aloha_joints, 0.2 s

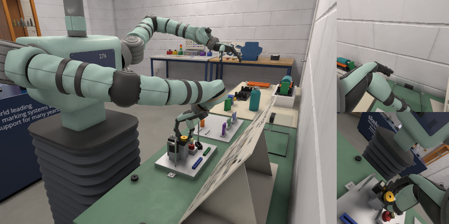R joints 87 -2 -79 47 157 -118 -75, 371 115 109, 0 0 -100, -100 2 0, 22, tips 13 21 104, 21 56 106, 5 56 106. L joints 75 130 -88 112 -45 22 -158, 408 513 340, 49 -59 -64, -77 -64 0, 81, tips 13 9 104, 18 -86 105, 4 -88 105. Torso joints 315. Base. Camera 682 -500 469, -49 80 -36, 86 52 -2
[1.314, 2.276, -1.532, 1.947, -0.791, 0.380, -2.755, 1.00, 0.013, 0.009, 0.104, 0.018, -0.086, 0.105, 0.004, -0.088, 0.105, 1.518, -0.031, -1.372, 0.813, 2.735, -2.057, -1.316, 0.28, 0.013, 0.021, 0.104, 0.021, 0.056, 0.106, 0.005, 0.056, 0.106, 0.315, 0.000, 0.000, 0.000]

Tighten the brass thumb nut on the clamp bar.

[1.313, 2.274, -1.532, 1.946, -0.791, 0.380, -2.755, 1.00, 0.013, 0.009, 0.103, 0.018, -0.088, 0.105, 0.004, -0.087, 0.105, 1.519, -0.033, -1.372, 0.809, 2.736, -2.059, -1.317, 0.07, 0.013, 0.025, 0.104, 0.020, 0.053, 0.105, 0.005, 0.052, 0.105, 0.315, 0.000, 0.000, 0.000]
